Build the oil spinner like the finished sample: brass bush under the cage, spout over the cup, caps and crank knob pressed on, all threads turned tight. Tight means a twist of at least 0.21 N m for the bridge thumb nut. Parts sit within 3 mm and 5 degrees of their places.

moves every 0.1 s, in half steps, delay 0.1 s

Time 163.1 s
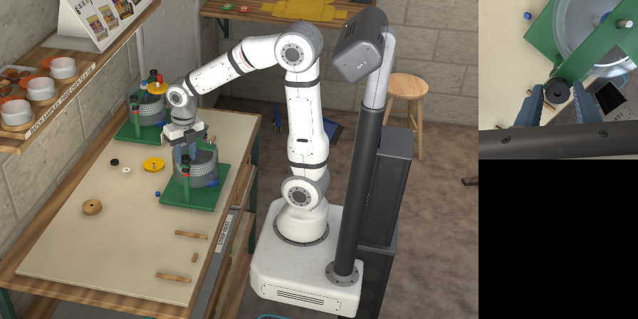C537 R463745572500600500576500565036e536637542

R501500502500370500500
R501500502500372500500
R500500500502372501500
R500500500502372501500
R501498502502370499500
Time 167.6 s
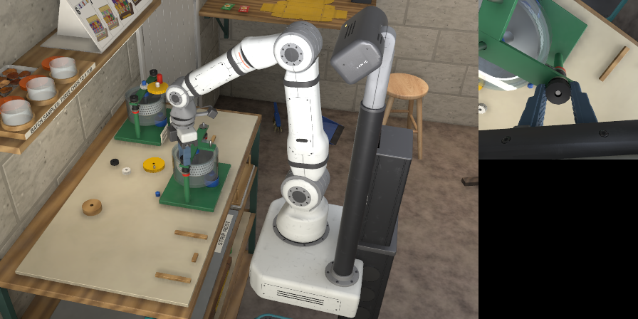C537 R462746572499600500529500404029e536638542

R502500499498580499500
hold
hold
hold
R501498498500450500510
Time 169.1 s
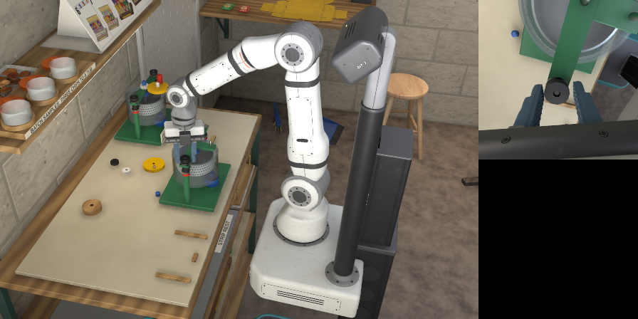C537 R463746572500600500597500526036e536637542

R501500502500372500500
R501500502500372500500
R500500500500372500500
R500500500502370499500
R501500502502370501500
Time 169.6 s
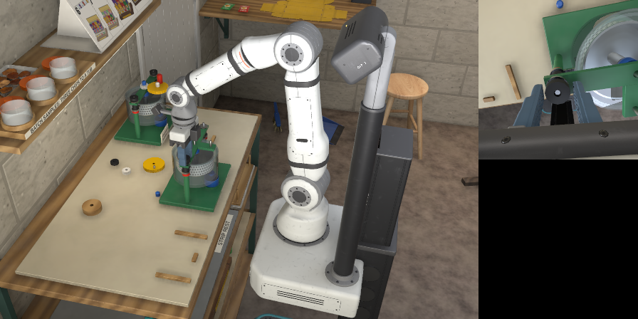C537 R463746572500600499520501598036e536638542

R501500502502370501500
R501500502502372499500
R498500501502372499500
R498500501500372500500
R498498501500372500500
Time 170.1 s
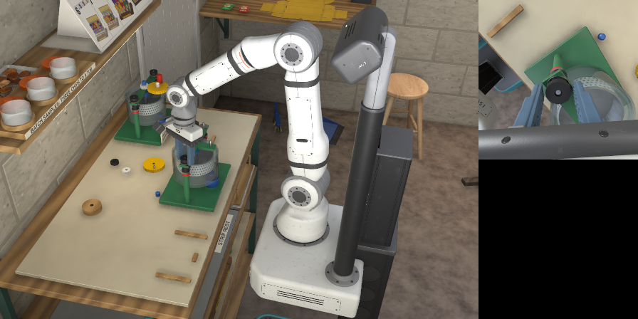C537 R462746572500600500420500560036e536638542

R500498500502372499500
R498500499502370501500
R499500498501370502500
R499500498500372500500
R500500500502380499500
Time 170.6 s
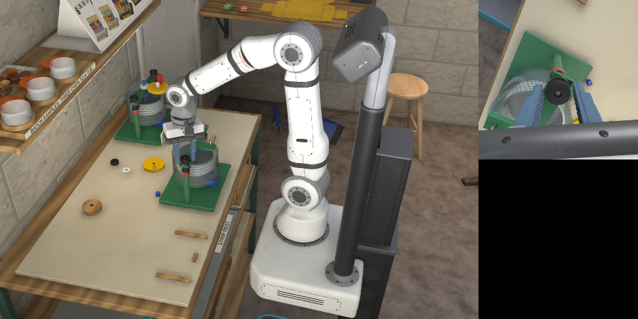C537 R462746572499600499411499454036e536638542

R500500500502420499500
R500500500
hold
hold
R500500500498550501489
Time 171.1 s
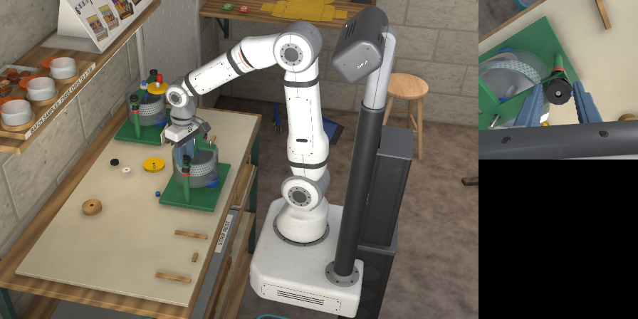C537 R462746572500600500441500419036e535638542

R500500500498600501500
R501500502500626500500
R502500501500628500500
R502500499498628501500
R502500499498628501495
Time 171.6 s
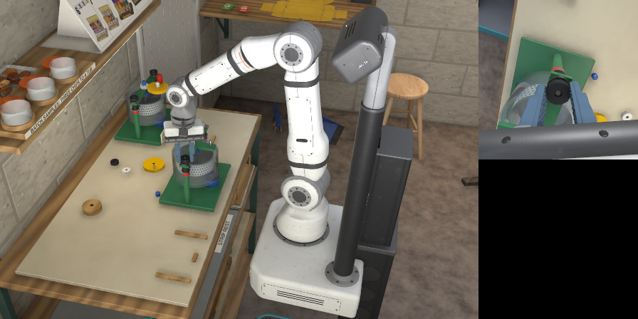C537 R462746572499600500400499494028e536638542

R502500499498628499500
R502500499499628498500
R502500499498630499500
R502500499498630499500
R502500499498628501500
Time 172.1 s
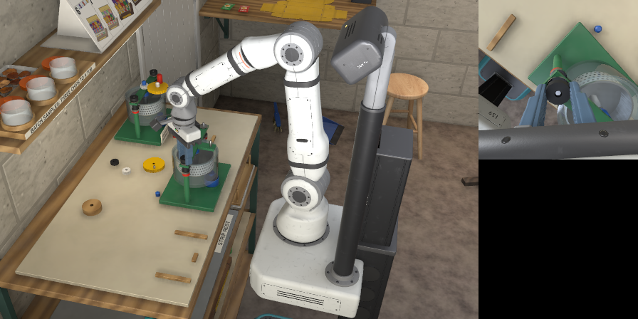C537 R462746572499600500451500587027e536638542

R502500499498628501500
R502500499498628501500
R502500499496630499500
R502500499496630501500
R502500499498628501500
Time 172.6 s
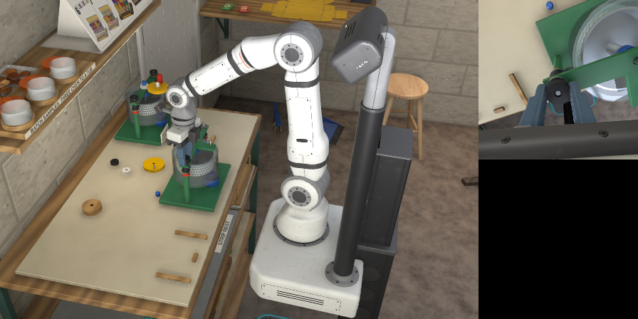C537 R462746572500600500557500582027e536638542

R502500499498628501500
R502500499498628501500
R502500499498630501500
R502500499498630501500
R502500499498628501500
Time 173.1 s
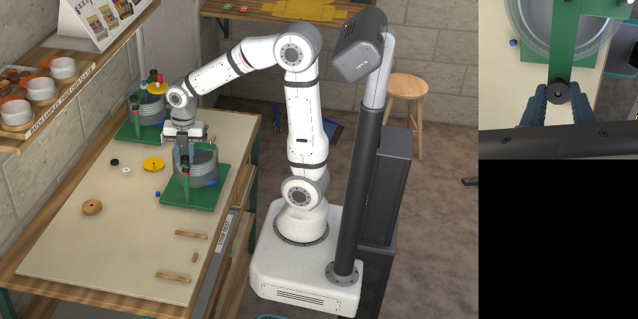C537 R462746572500600500599500485027e536638542

R500500500498628501500
R500500500498628501500
R502500499498630501500
R502500499498630501500
R502500499498620501500
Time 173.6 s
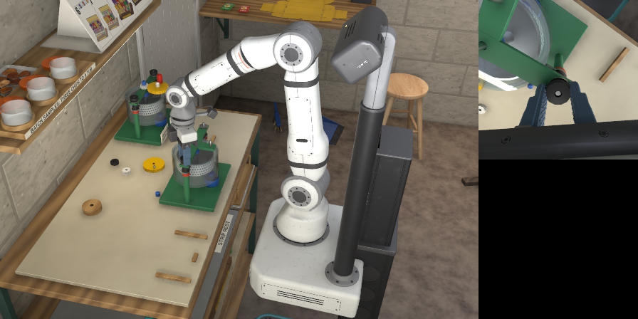C537 R462746572500600500530500404027e535638542

R502500499498578501500
R502500499498534501500
hold
hold
R501500498498448501510
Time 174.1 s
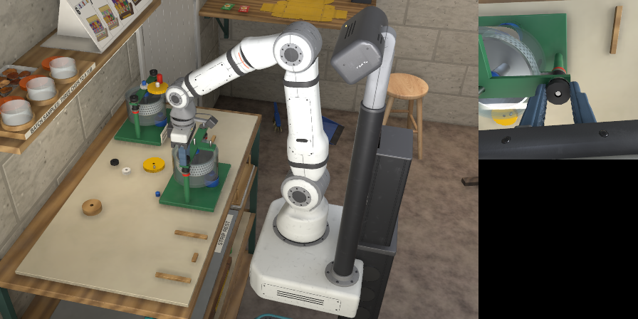C537 R462746572500600500483500401027e535638542

R501500498500400500508
R501500498500372500500
R501500498500370500500
R502500499500370500500
R502498499500370500500
